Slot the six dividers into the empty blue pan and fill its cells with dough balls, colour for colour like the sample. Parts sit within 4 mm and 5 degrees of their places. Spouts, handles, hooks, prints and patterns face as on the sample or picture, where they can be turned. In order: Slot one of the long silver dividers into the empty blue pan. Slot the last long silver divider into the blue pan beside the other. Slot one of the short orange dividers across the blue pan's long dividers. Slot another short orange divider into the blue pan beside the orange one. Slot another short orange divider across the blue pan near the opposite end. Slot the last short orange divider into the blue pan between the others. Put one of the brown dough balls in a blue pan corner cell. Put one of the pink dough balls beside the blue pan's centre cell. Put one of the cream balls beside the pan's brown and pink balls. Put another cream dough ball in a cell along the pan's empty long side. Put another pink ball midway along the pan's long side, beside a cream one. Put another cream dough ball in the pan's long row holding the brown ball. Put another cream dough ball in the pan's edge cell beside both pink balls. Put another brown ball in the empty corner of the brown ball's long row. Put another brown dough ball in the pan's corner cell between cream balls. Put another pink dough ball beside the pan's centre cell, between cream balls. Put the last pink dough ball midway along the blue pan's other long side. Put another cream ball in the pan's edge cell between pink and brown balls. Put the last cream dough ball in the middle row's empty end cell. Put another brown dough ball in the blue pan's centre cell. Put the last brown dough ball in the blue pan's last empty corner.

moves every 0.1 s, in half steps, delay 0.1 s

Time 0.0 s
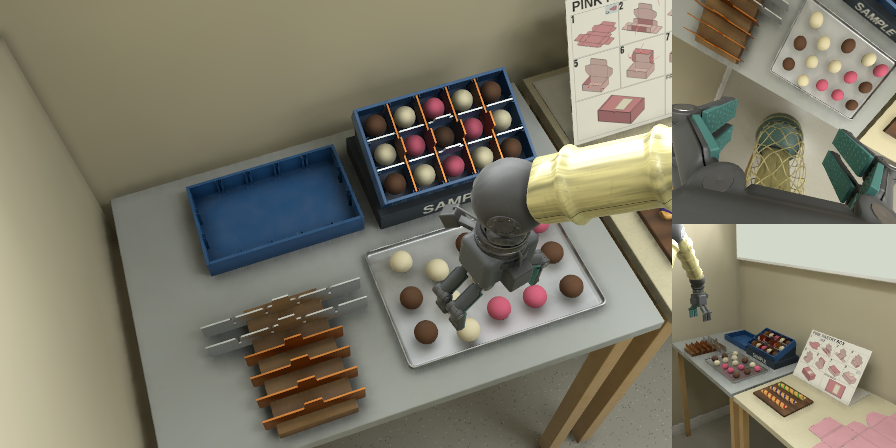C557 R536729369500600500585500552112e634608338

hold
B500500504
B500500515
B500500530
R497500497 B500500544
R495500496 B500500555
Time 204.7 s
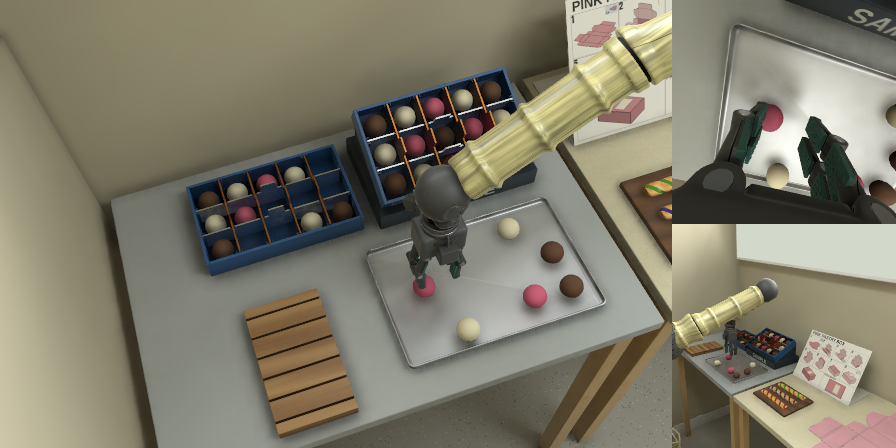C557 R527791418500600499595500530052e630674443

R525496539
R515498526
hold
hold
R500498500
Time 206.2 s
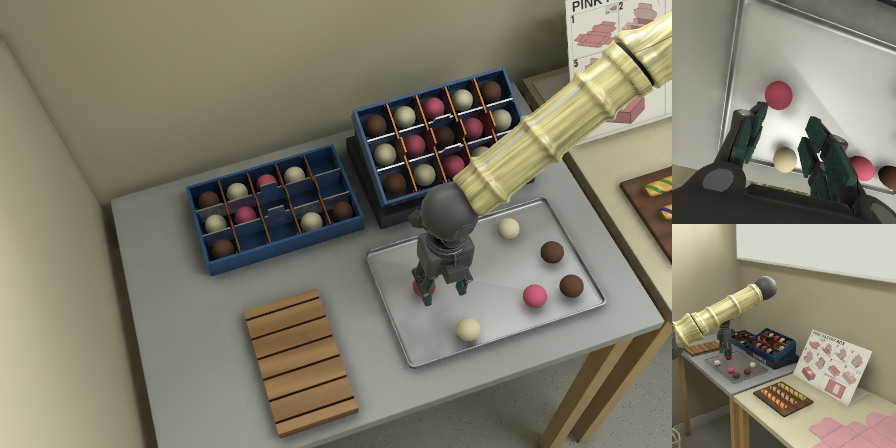C557 R526791401500600500595500530052e620669440

R495500482
hold
hold
hold
R499494510
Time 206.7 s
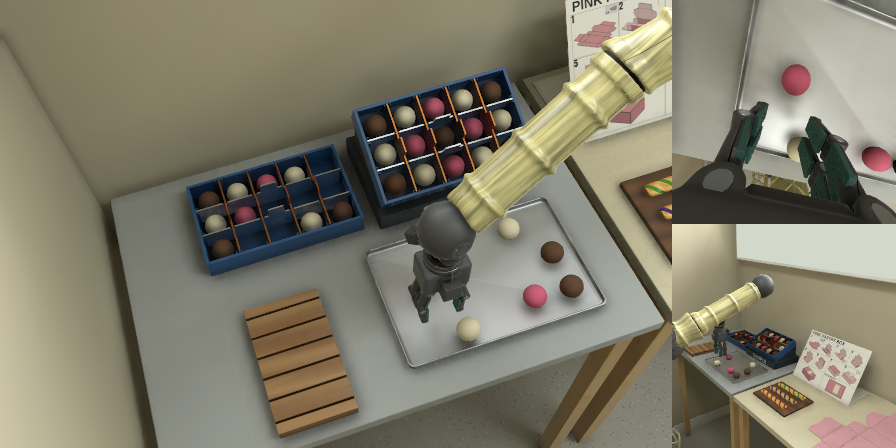C557 R525791398500600500595500531052e618669439

R498488527
R494480553
R491472575e537506509
R490468585e538510512
R491470581e531506508
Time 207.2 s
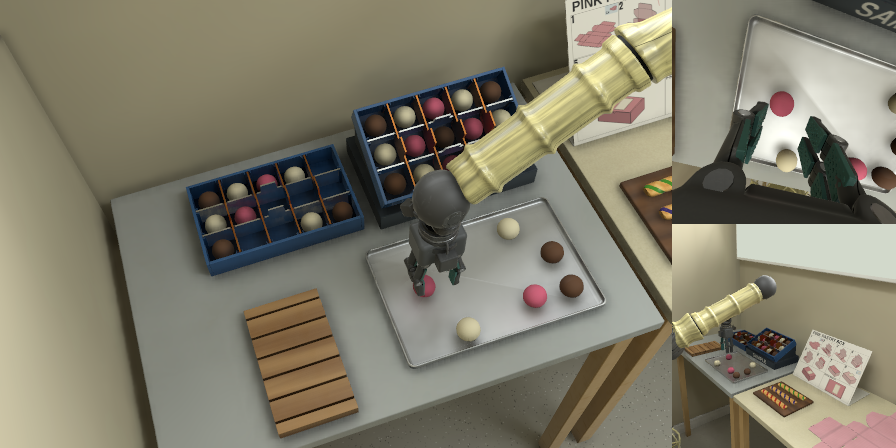C557 R523785413500600500595500531052e626670441

R492476558e518502503
R494486534
R495492515
R499498504
hold
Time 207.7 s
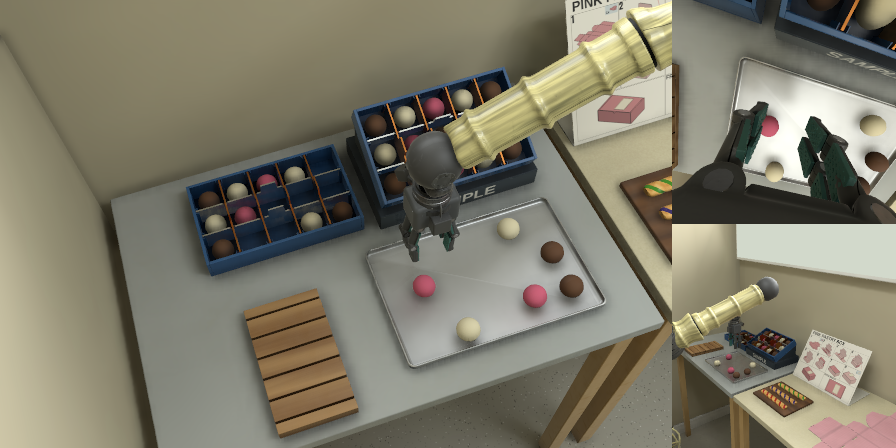C557 R522781423500600500595500531052e629671442

hold
R511504505
R526510512
R547520525e547516511
R566528537e567522513
R575532540e572526512
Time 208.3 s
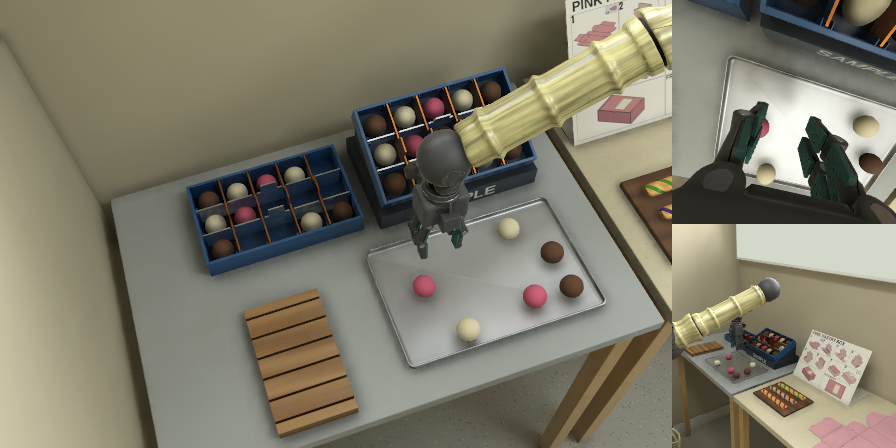C557 R528783426500600500595500531052e635672443

R572530539e570524509
R552522527e553518506
R531512516
R512504508
hold
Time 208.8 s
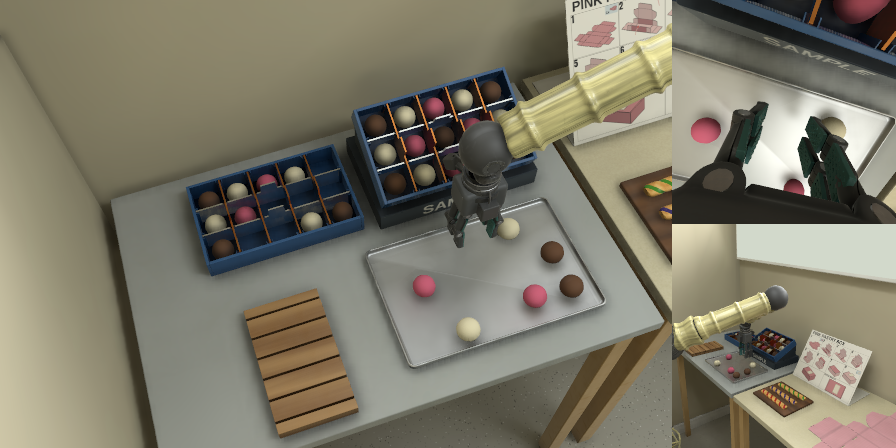C557 R544790435500600500595500531052e651678445

hold
hold
R490500491500510500500
R483500482500520500500
R477500478500528500500
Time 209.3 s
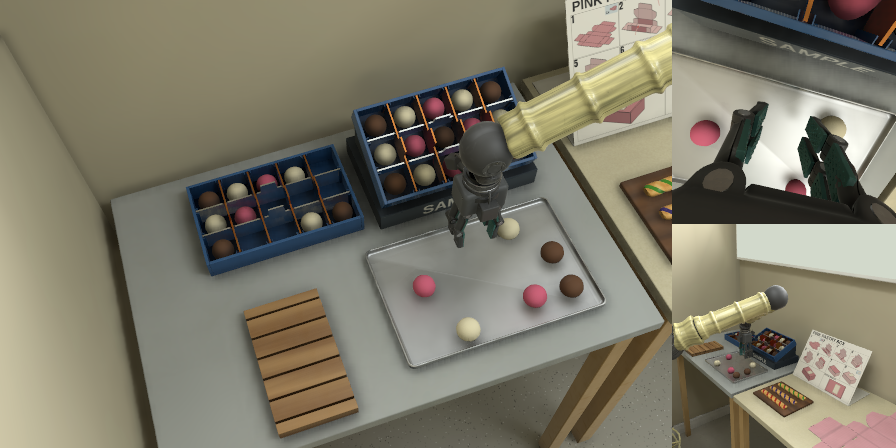C557 R543791434500600500597500526052e650677445

R476500476500534500500e470492497
R476500476500536500500e470492497
R478502476500536500500e470490497
R477502478500536500500e470490497
R479500479500534500500e470490495
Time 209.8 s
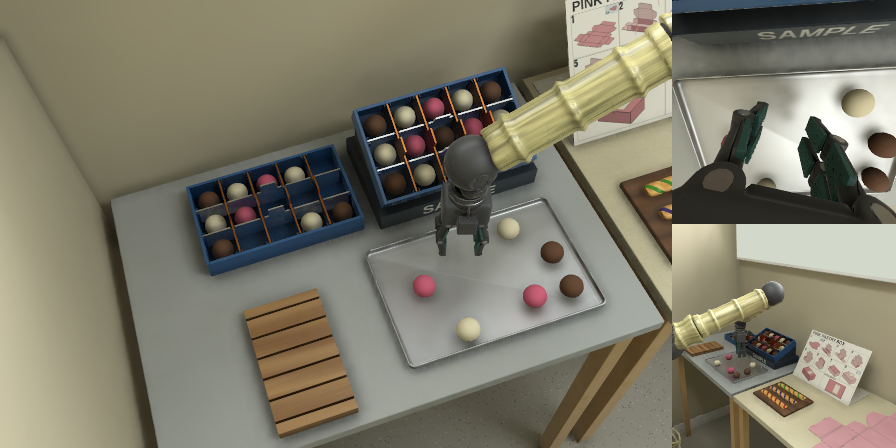C557 R537791428500600500600500493052e641674444

R479500479500534500500e471488493
R479500479500536500500e471488493
R479500479500536500500e471488493
R479500479500536500500e471490493
R479502479500534500500e471490493
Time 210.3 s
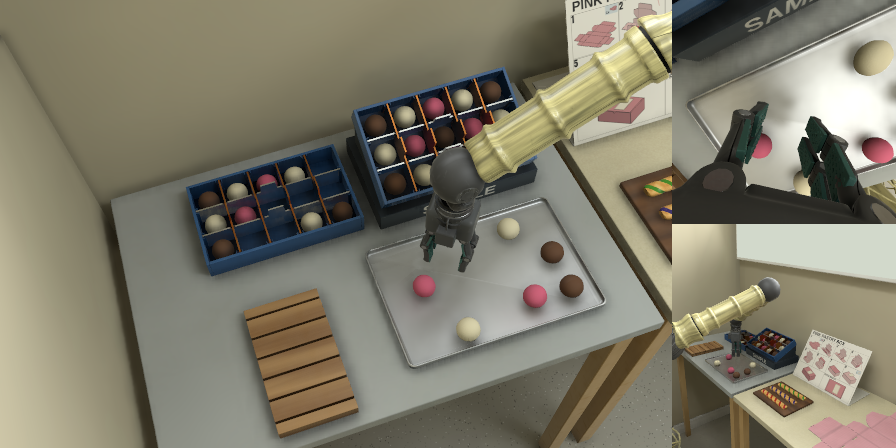C557 R531791422500600500590500457052e631670442

R477502478500534500500e469488492
R476500478500536500500e467490492
R476500476500534500500
R478502476499528502500
R483500482499522502500
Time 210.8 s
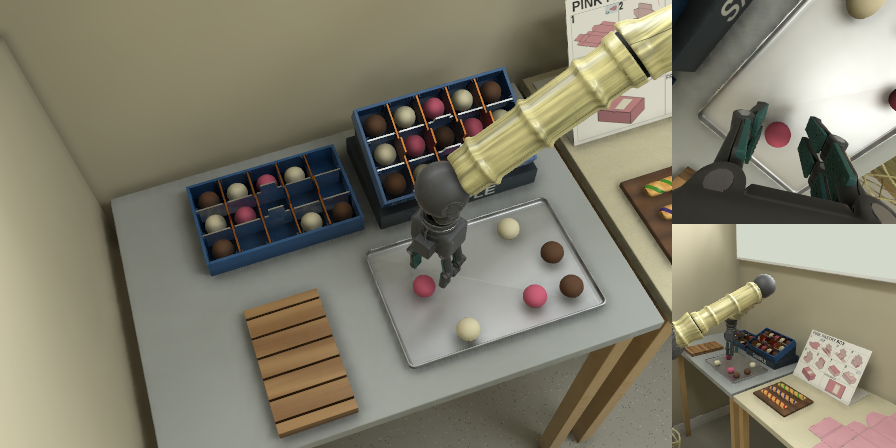C557 R524792415500600500572500430052e622667439

R490500491500512500500
hold
hold
hold
R503514499
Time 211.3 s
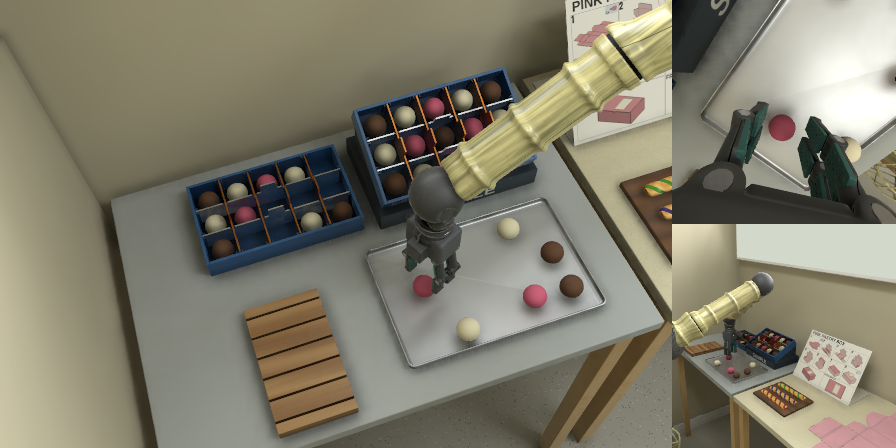C557 R523792414500600500568500427052e620666438

R504528501e494516506
R504536501e491520508
R502534501e488518505
R500524500e489512503
R499512497e495508503
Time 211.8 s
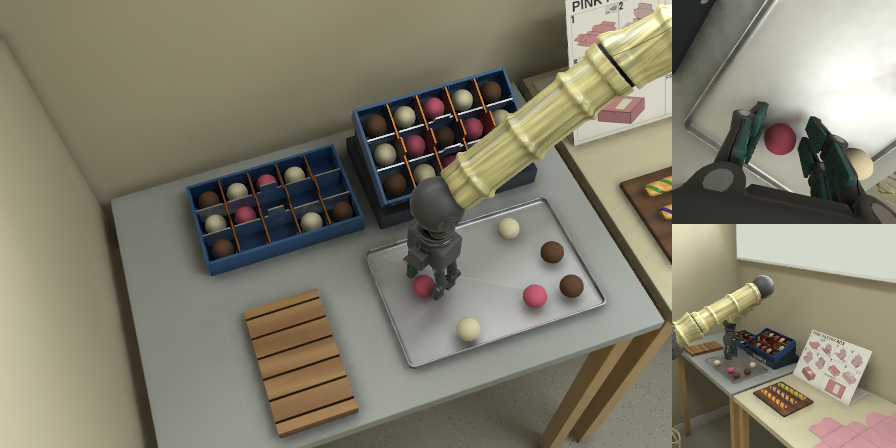C557 R524800415500600500568500427052e617670439

R499504497
hold
R500500500500500500486
hold
R501498498
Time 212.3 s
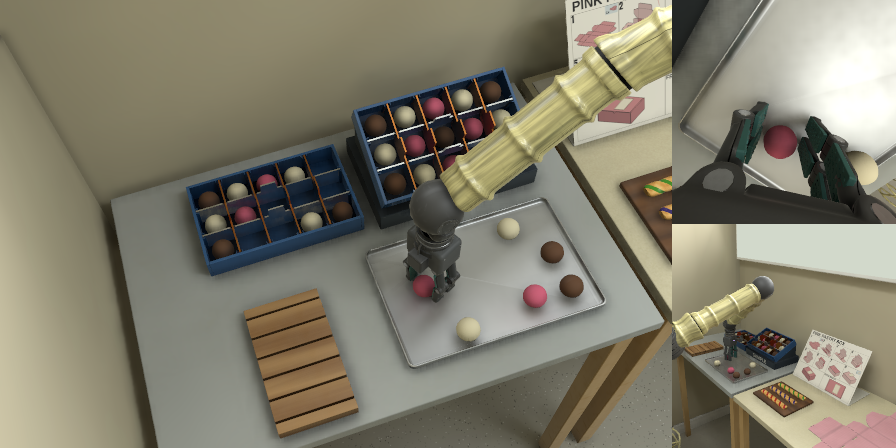C557 R524801414500600500568500427040e617671440

hold
R500496500
R500486500
R500472500
R501452498500504500500e519476493
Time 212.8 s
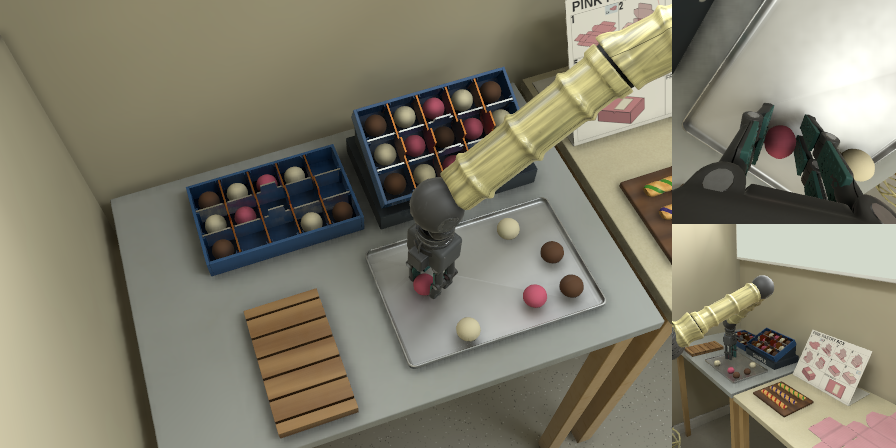C557 R524798415500600500568500427038e618669439

R497432501500506500500e526470491
R486416510500510500500e525464487
R473416521500512500500e513468485
R452436539500514500500e490484491
R434460557501516498500e466504496
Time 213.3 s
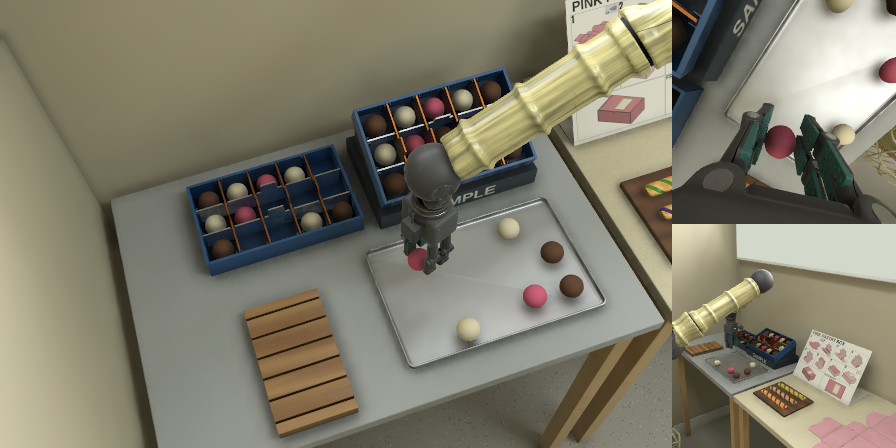C557 R518778420499600500560500420038e622662436

R423486566501516498500e447516496
R420496569502516501500e440520496
R420500569502518501500e437524495
R420500567502518501500e435528494
R420500569501516503500e433530492
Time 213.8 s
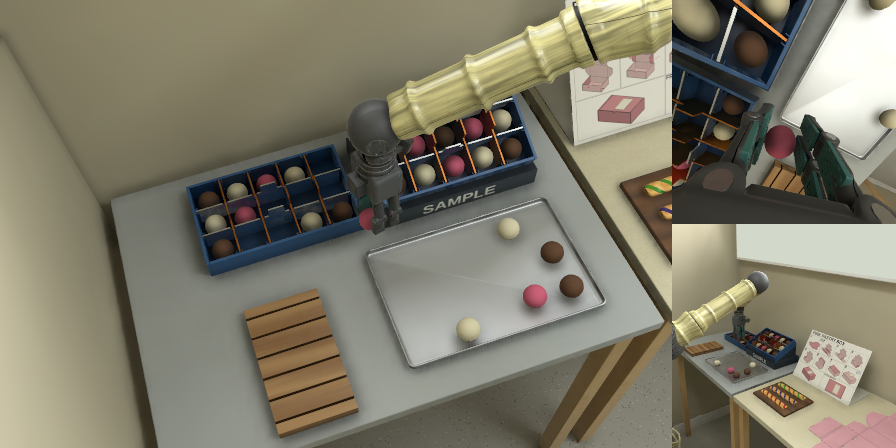C557 R498776437501600499548499412038e609666436

R417500570501516503500e432536491
R417502570502516501500e426542487
R420502569502514501500e425546485
R425508565502514501500e430548482
R435518555504510501500e434552483
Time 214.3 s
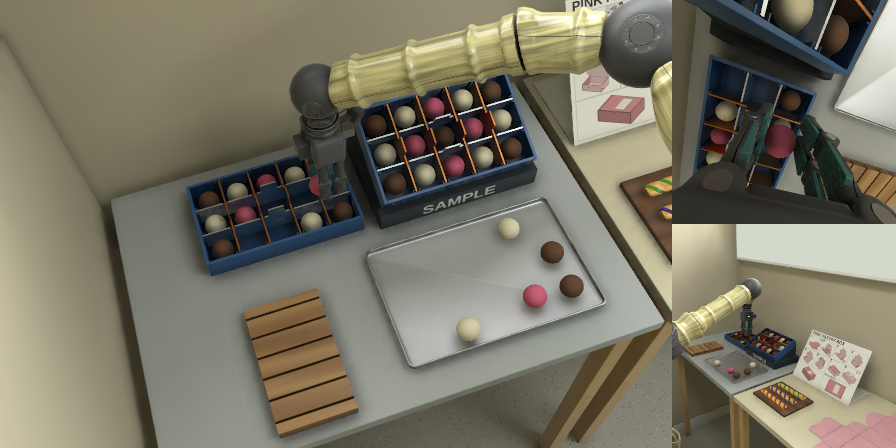C557 R474776458501600499533498406038e585680432

R455538538504506501500e450546486
R476556524e468544494
R490550512
R499534504
R501514498
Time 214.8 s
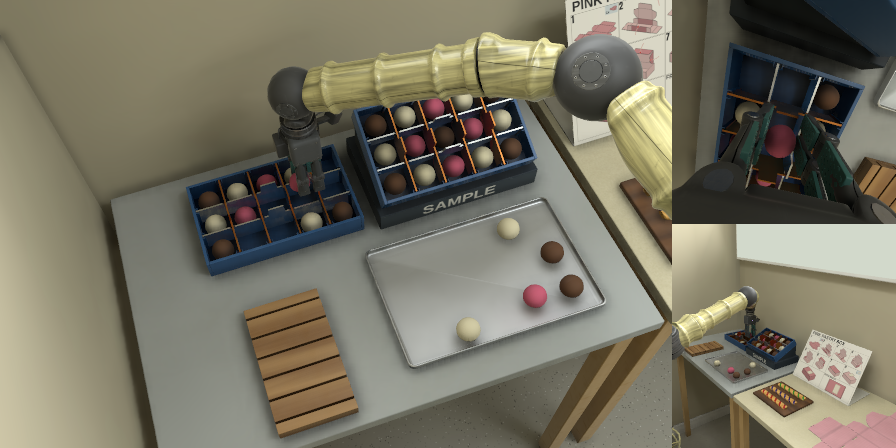C557 R467787464501600500530499405038e576690430

hold
hold
R500500500
hold
hold
R501508498499500502500
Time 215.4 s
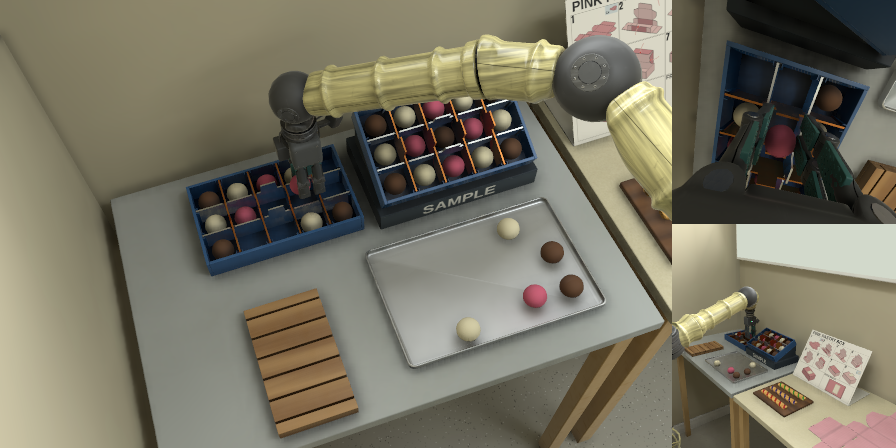C557 R467788464500600500531500405038e576691430

R501518498
R502522501
R500520500
R501512498500498500500
R501504498500498500528
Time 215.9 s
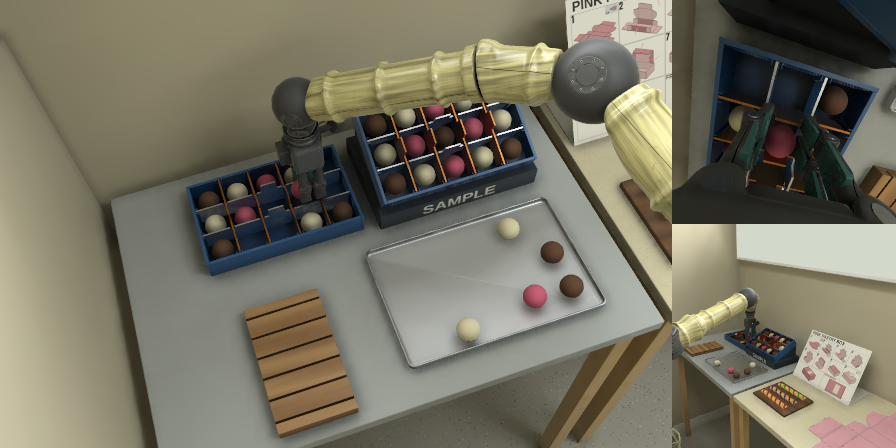C557 R468792464500600500531500405038e576693430

hold
hold
hold
R500498500
R500488500
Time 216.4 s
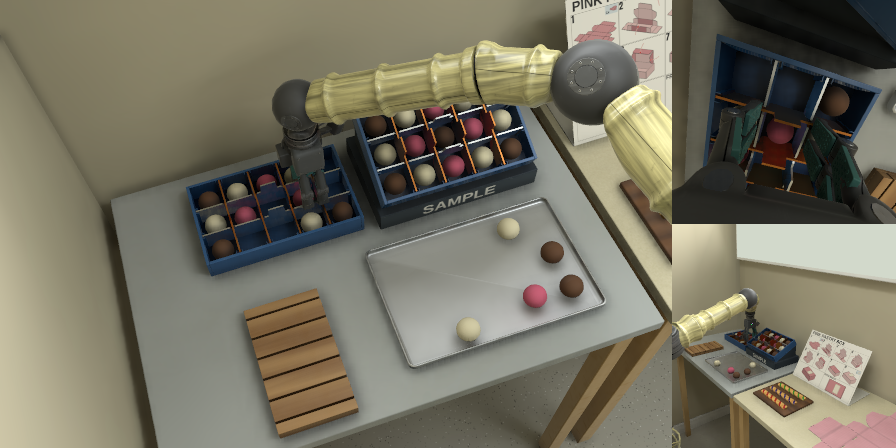C557 R468793464500600500531500405066e576693431

R500474500
R501456498e508480500
R503442497500498500486e512474502
R516436488500494500500e528460505
R534440477500492500500
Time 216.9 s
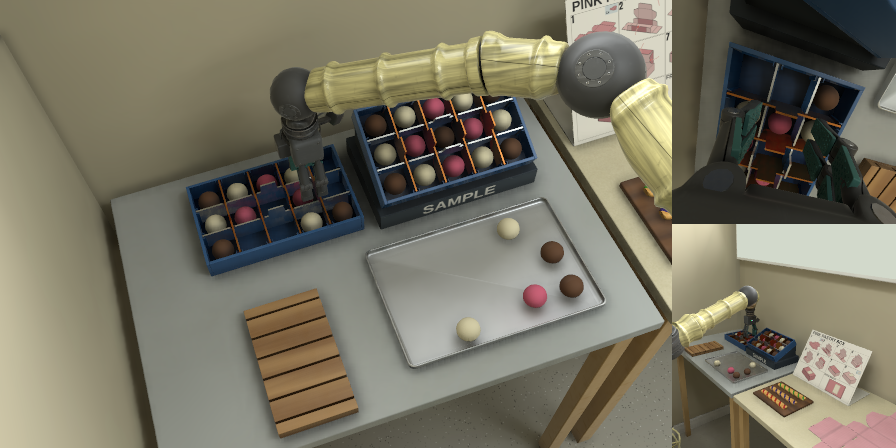C557 R468782463499600500533500405060e580686431

R559458464500490500500
R580478452498488499500e579446521
R588492446498488499500e585458522
R590498446499488497500e584462518
R588500446499486497500e579468514
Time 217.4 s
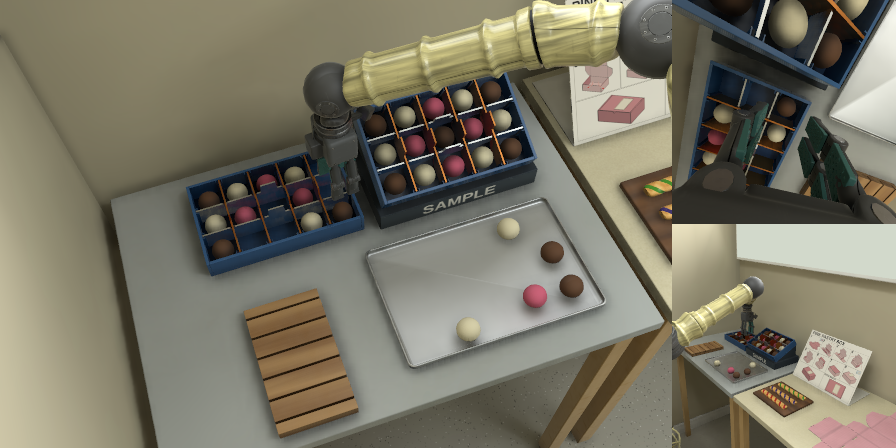C557 R485774453499600500541501409052e597674435

R589500444498486499500e580470512
R589500444498486499500e579474510
R591500445499486497500e577478509
R591502445499486497500e575482507
R589502444498486499500e576484505
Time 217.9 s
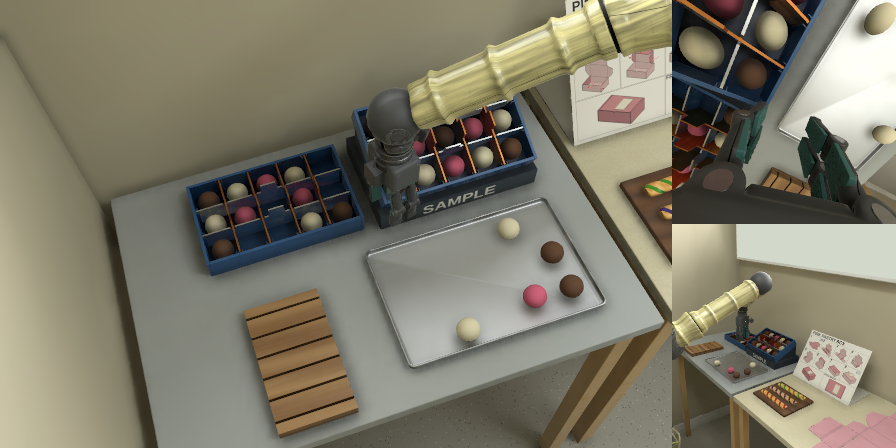C557 R512774436499600501554501416052e623664438

R589502444498484499500e577486503
R591500445499484497500e575488501
R591500445499486497500e575492501
R591500445499488497500e576496499
R591502445499488497500e576498499
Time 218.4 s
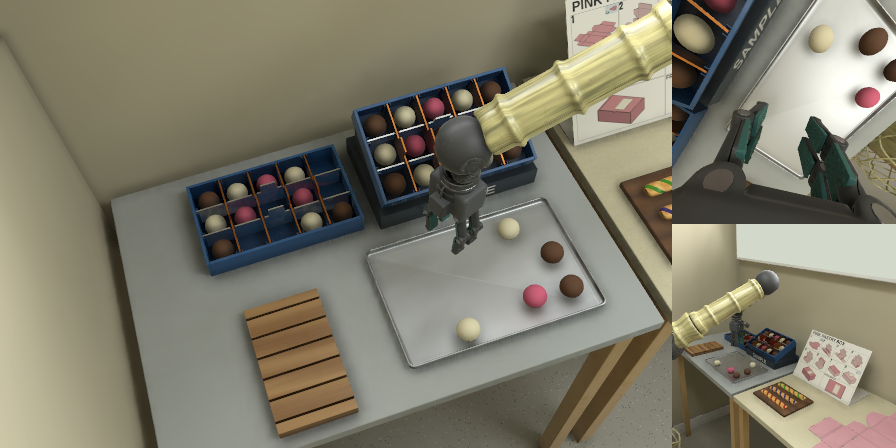C557 R534774423499600500565501424052e641661438

R589502444499488497500e576502497
R589502444499488497500e576508497
R586508445499488497500e573510496
R575526454498492499500e555514498
R558544464500496500500e532522506
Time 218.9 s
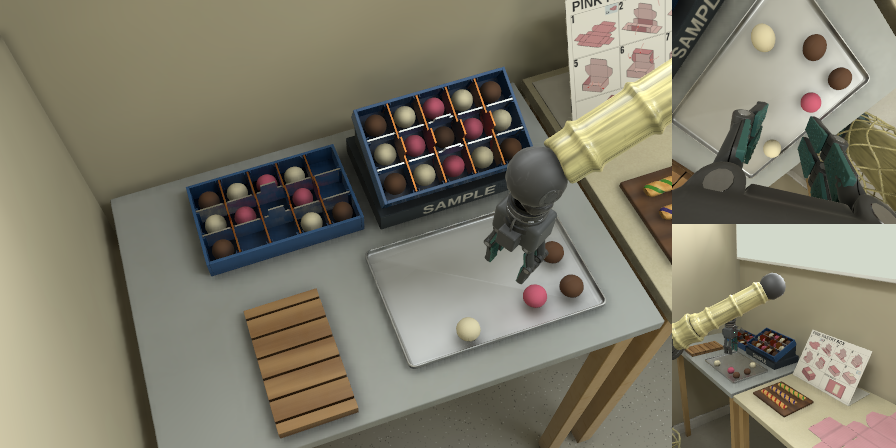C557 R559775408499600500573501432052e662662437

R534560479501498498500e498524512
R513568492e476526518
R503554499
R501534498
R501514498
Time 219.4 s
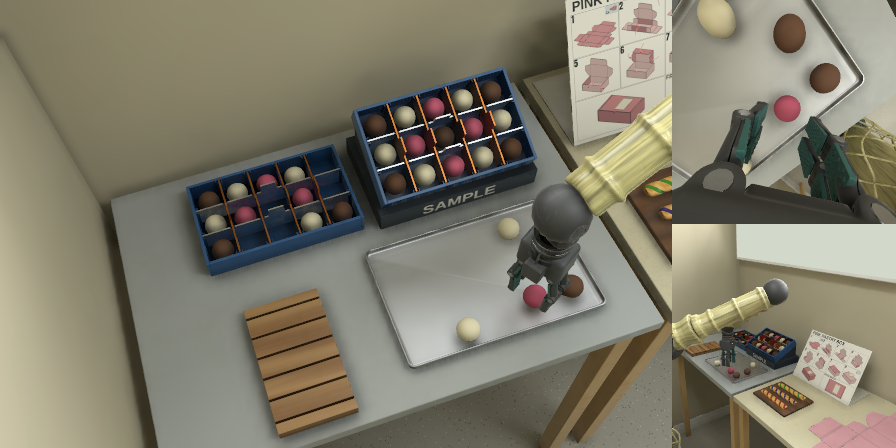C557 R567790403500600500574500433052e662668440

hold
hold
hold
R500514500
R501528498
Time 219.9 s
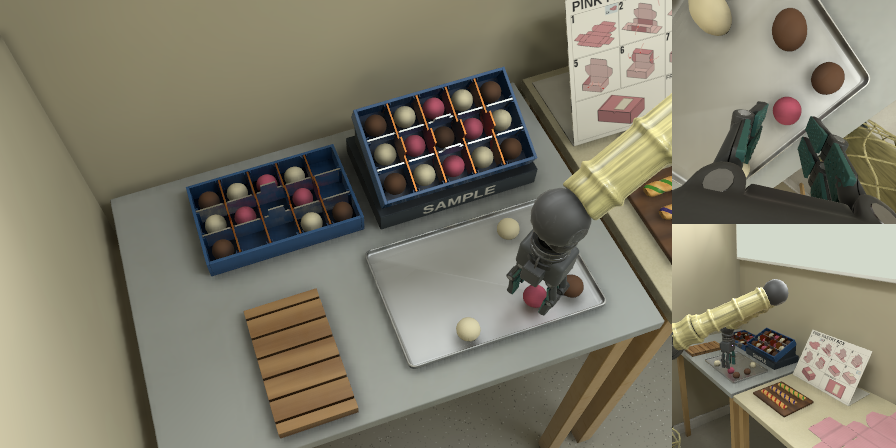C557 R568792402499600500574500433052e661669440

R499534497
R498534499e484518510
R500524500
R503512499
R501504498
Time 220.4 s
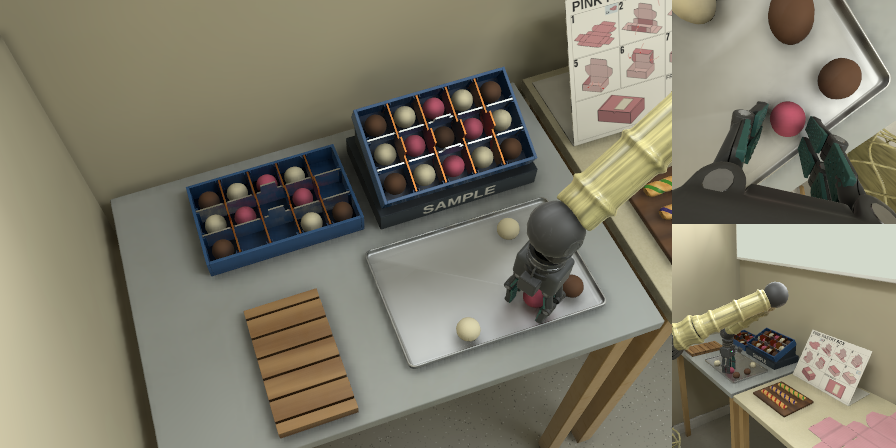C557 R568801402500600500574500433052e657672442

hold
hold
R500498500500500500486
hold
hold
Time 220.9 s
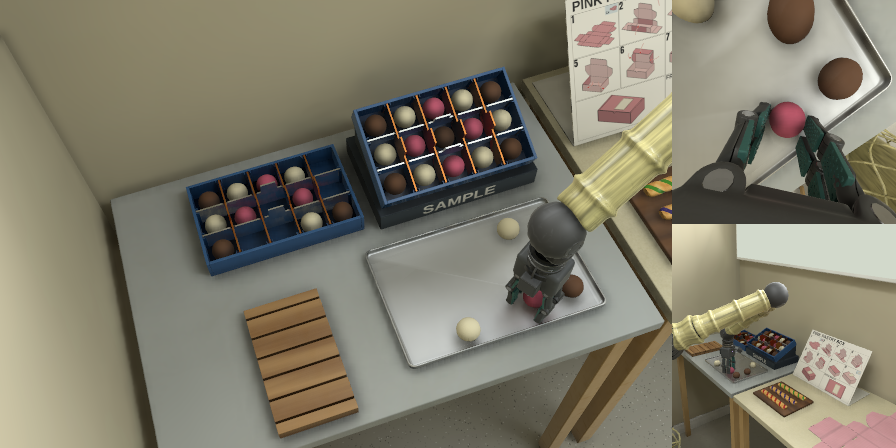C557 R568801402499600500574500433040e657672442

hold
R498496499
R498486499
R498472499
R496450501500498500500e523480488
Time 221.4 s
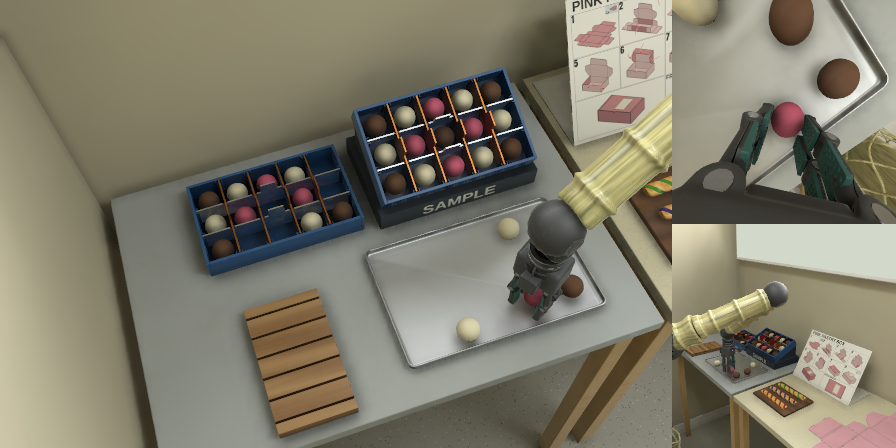C557 R567798403499600500574500433038e658671441

R487432502500494500500e524472484
R461436511500492500500e492472487
R431450520501490498500e456474494
R409474530499488497500e425484499
R397490533500488500500e410492501
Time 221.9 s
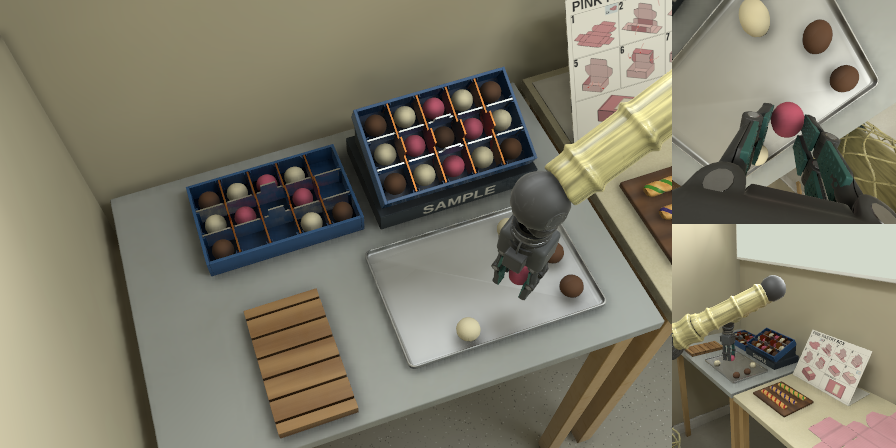C557 R556784406500600500579500439039e657665439

R393498534500486500500e406504504
R393500534499486502500e410506501
R393500534501486503500e412510500
R395500534502484501500e415516498
R394500536502484501500e415520496
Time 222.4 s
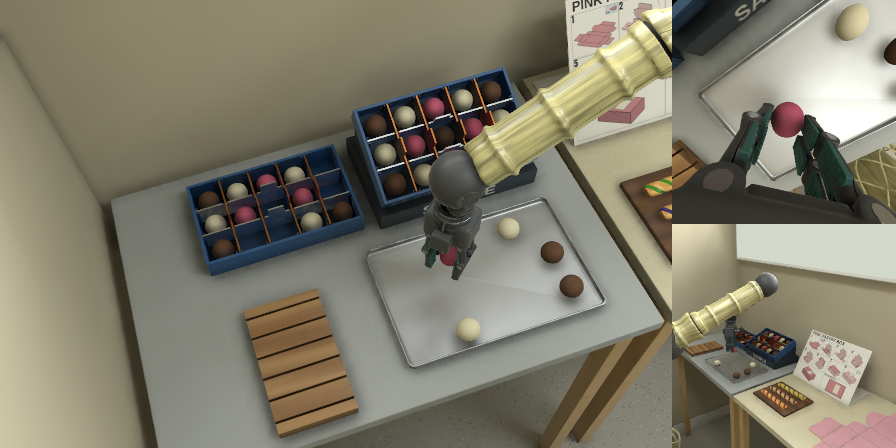C557 R524783416501600500587499451039e626666439

R394500536501486503500e418524495
R392500535501486503500e418526493
R395502534501486503500e417528491
R393502534501484503500e418532489
R394500536502484501500e417534484
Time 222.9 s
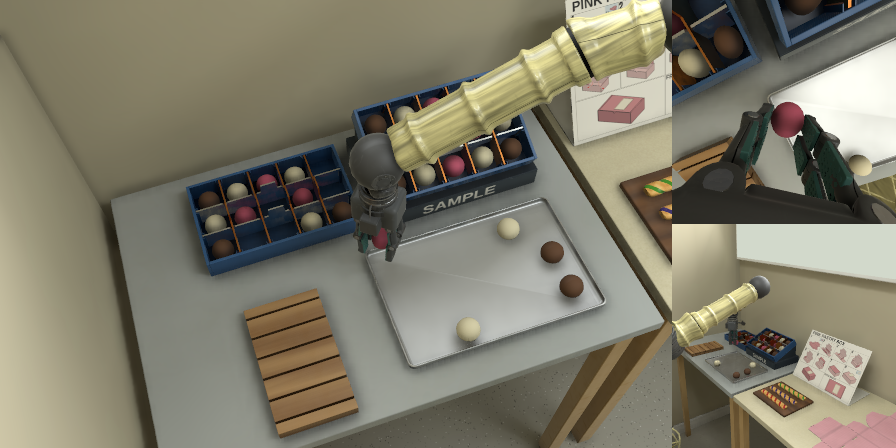C557 R498783425500600499593500463039e608672438

R397500535502486501500e418536481
R395500534501488503500e417540478
R392502535501488503500e414542473
R394502536501488503500e413544469
R406508533502490501500e418550468
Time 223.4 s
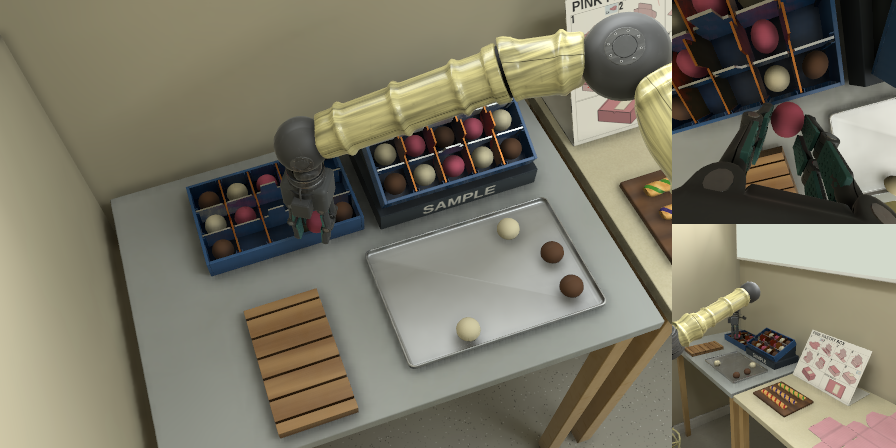C557 R465783436500600499597499476038e579686430

R422516528504492501500e430548470
R450522518
R478522510
R494514505
hold
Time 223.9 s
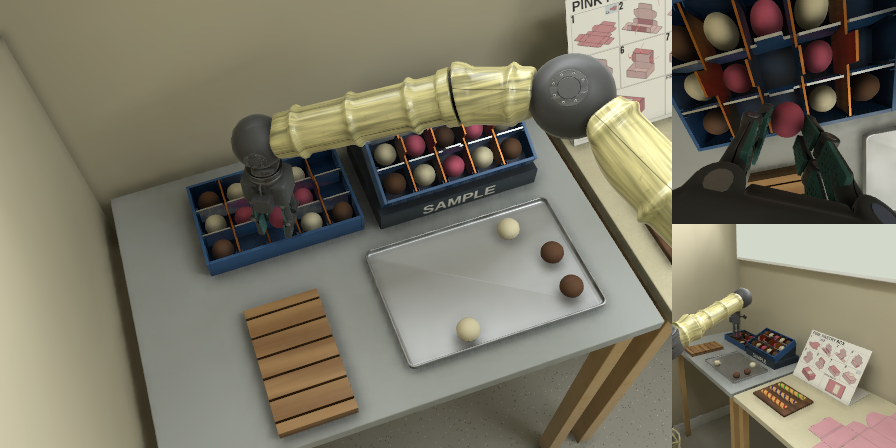C557 R453788440500600500598500480039e567694425

hold
hold
R502510501
R501520503
R499524502
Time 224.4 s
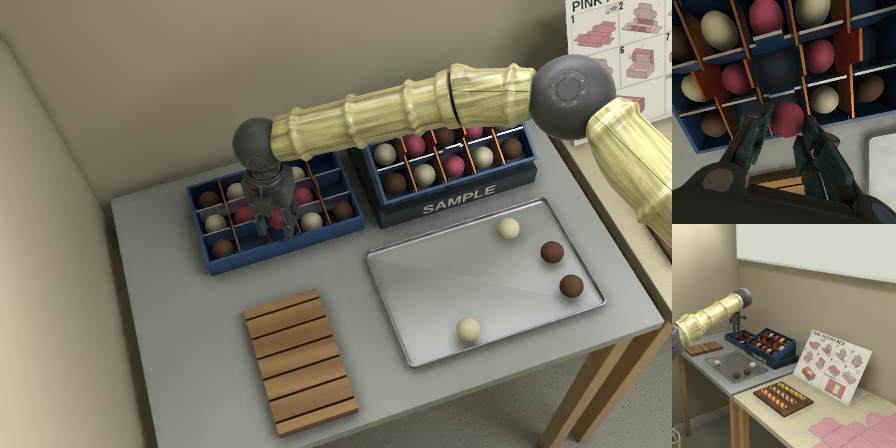C557 R454789440500600500598500479038e567694425

R500520500
R501510498
R500502500499500502527
R500500500
hold
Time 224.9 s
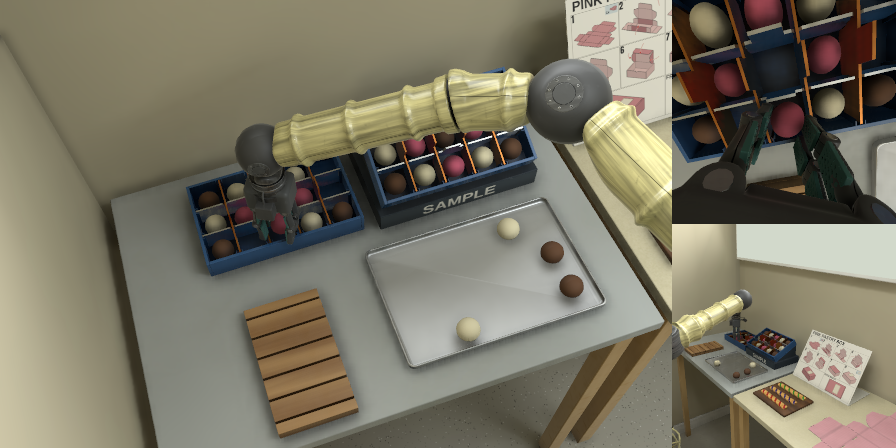C557 R454793440499600500598501479047e567697426

hold
R501496498
R501488498500498500500
R500476500500496500460e506492502
R506466502500492500460e513484504
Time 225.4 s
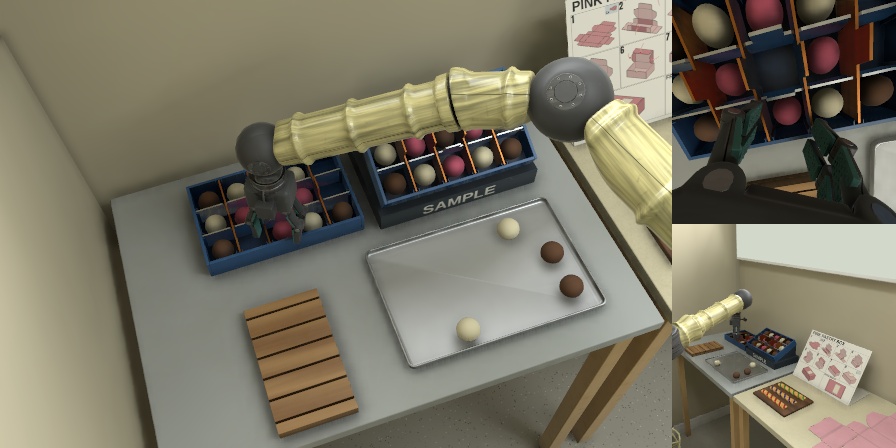C557 R454791440499600500598501481061e568695426

R515464507500488500460e518480508
R537476516501486498471e538482520
R559492527501482498500e557486532
R579498535500476500500e573486542
R591500539500474500500e585486543
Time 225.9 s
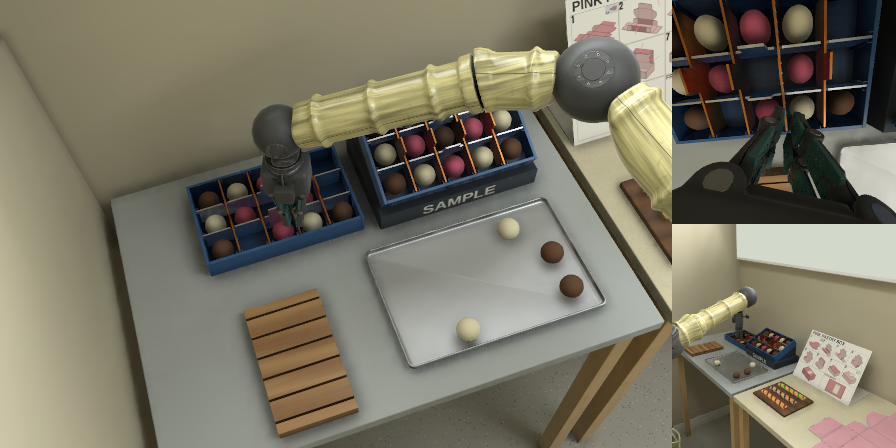C557 R466785446499600500600501497011e581690433

R587500536500476500500e582488538
R574500532498480499500e568492530
R546508521498488499500e542502519
R524514510
R510510503501500498500
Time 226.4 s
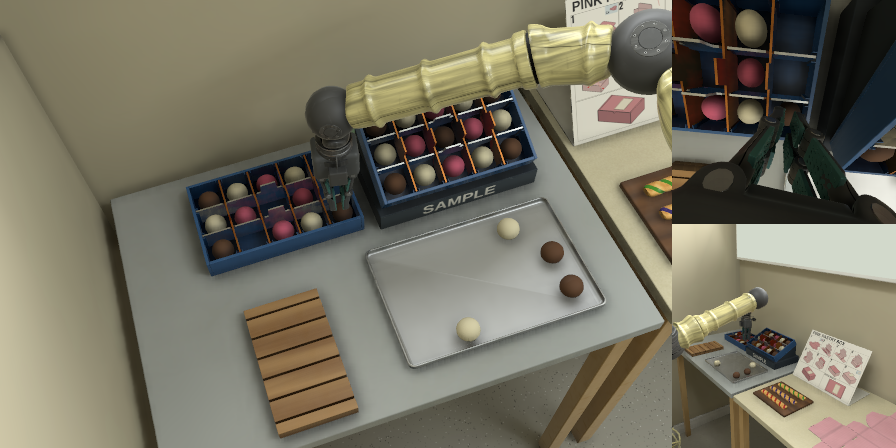C557 R482787453498600500599502512011e596689439

R503502499501500498500
R499498497
hold
hold
hold
hold
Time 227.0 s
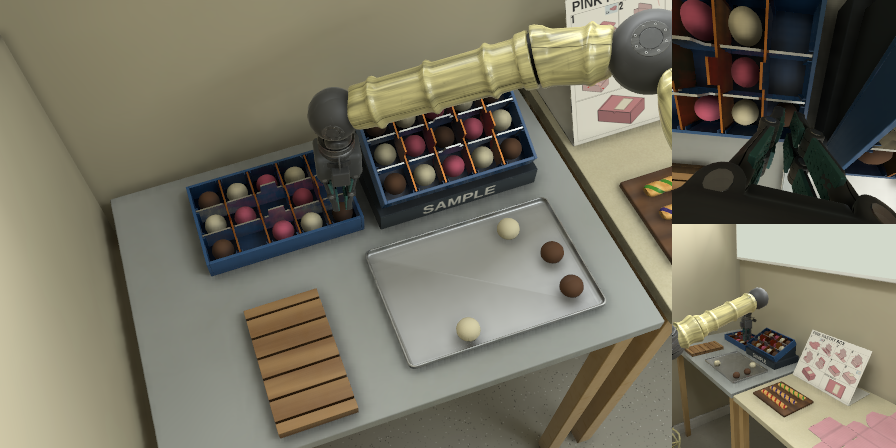C557 R483787453499600500599501512011e596689440

hold
R499512497502500501500
R499526497
R499532497
R500530500
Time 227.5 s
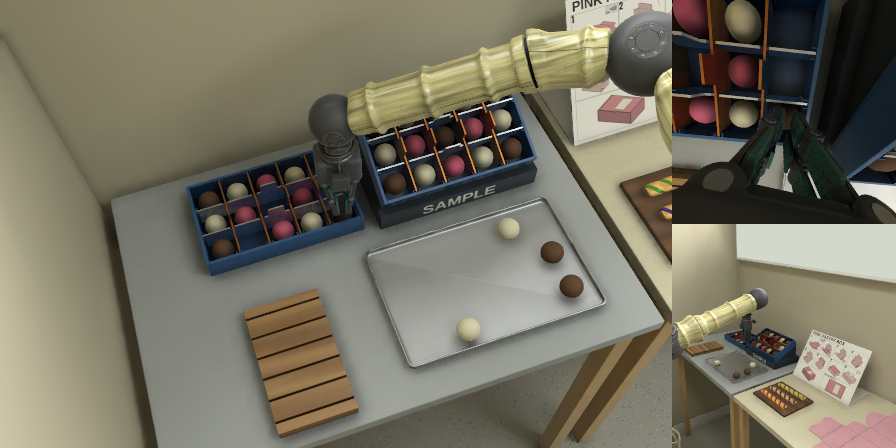C557 R483791453499600501599501512011e596690440

R500522500
R500512500e501510503
R504510501e505508504
R506506502500498500500e505504504
R504502501500486500500e505506504
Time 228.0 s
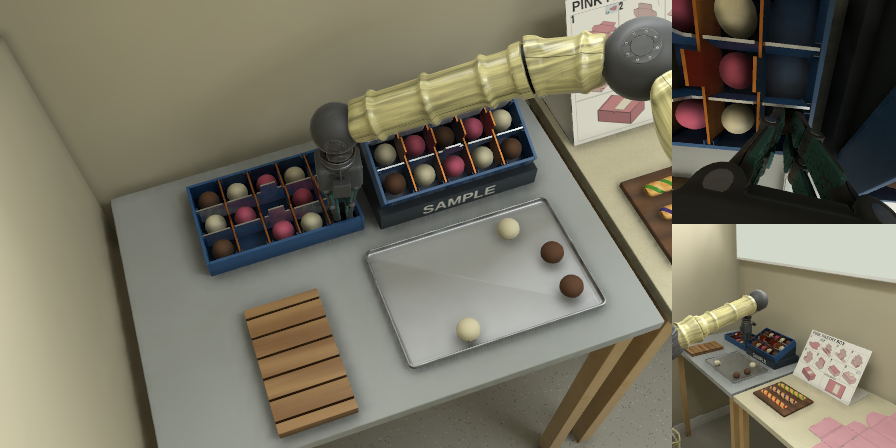C557 R483795453499600501599501513011e595692440

R503502499501472498500
R501502498501468498500
R500502500500466500500
R500502500500466500500e505512506
R499502497500468500500
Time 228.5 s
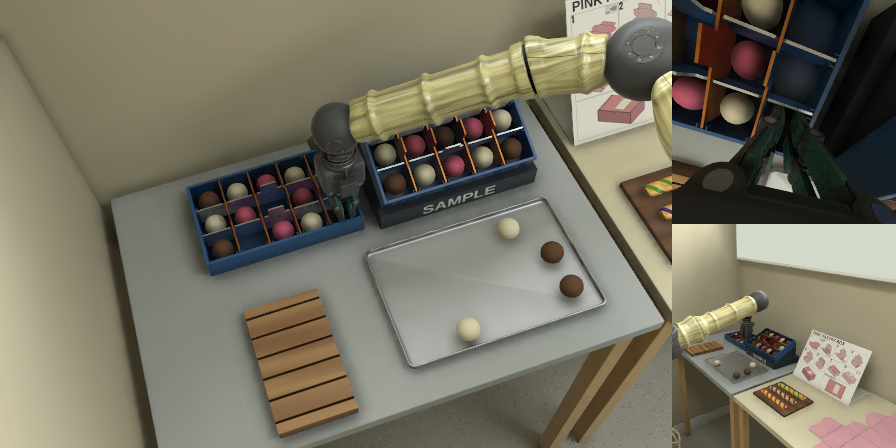C557 R484795453499600501592501538011e596693441

R493502496500480500500
R487502494501496498500
R489502495500514500500
R495502496500526500500
R500502500500532500500e498502499
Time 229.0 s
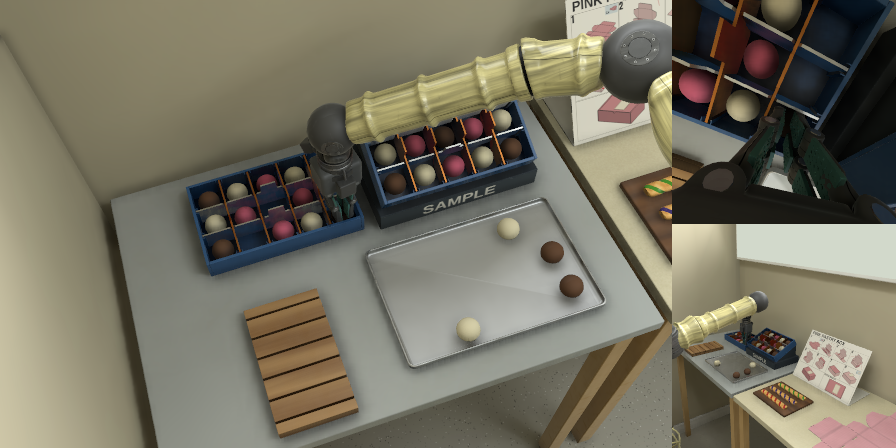C557 R482795452500600502592500539011e594694440

R498502499499534502500
R498502499499534502500
R499502497500530500500
R503502499500520500500
R506498502
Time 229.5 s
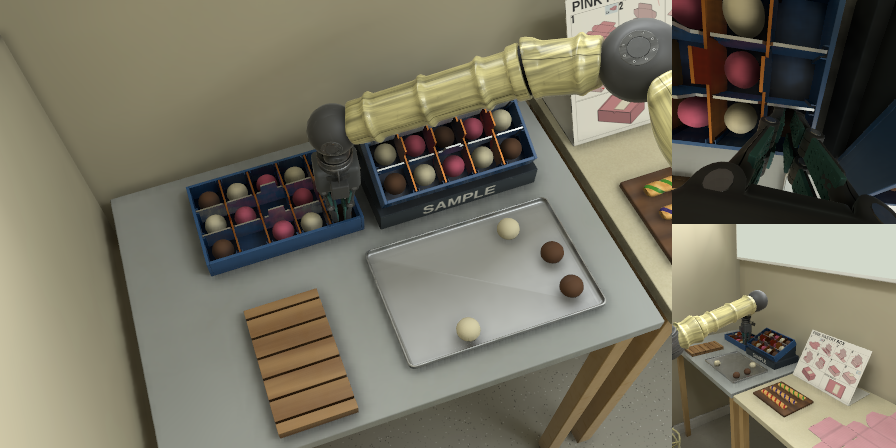C557 R482795452500600502599500514011e594693440

R506486502
R502470501
R499460497
R499462497e508488500
R500478500
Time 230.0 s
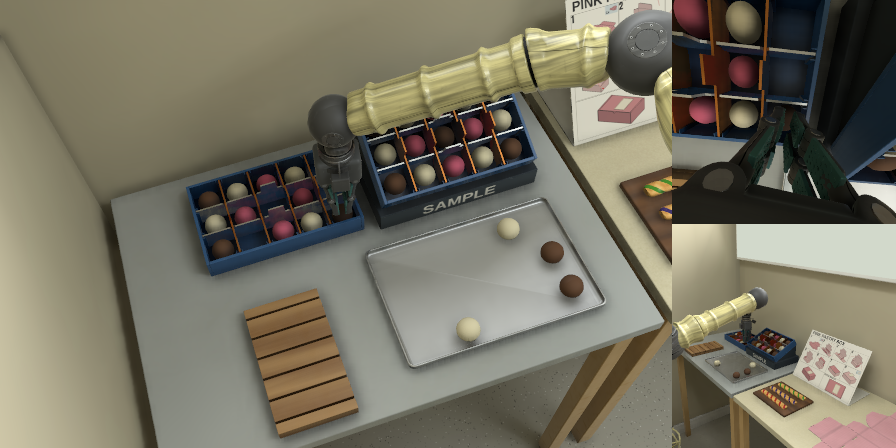C557 R483789453499600502599501512011e595689439

hold
hold
R499498497
hold
hold
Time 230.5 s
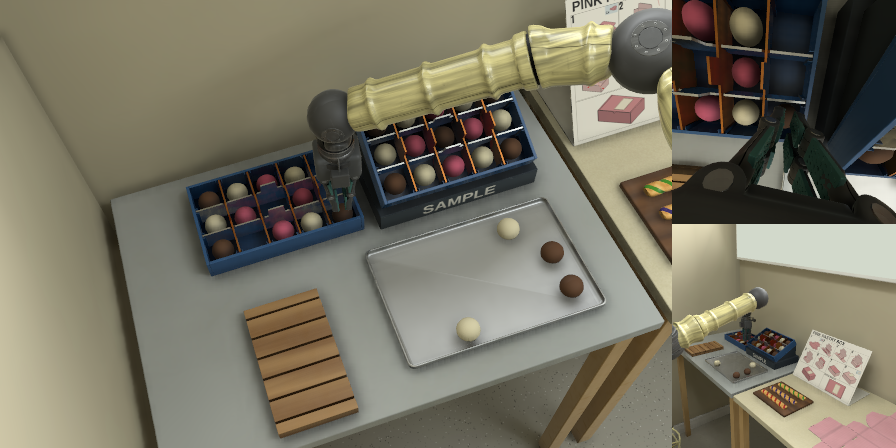C557 R483787453499600502599500512011e596689440

R500488500
R501472498500500500540
R508450488500500500540
R519440474500500500540e532464499
R541454450500500500540e547464504
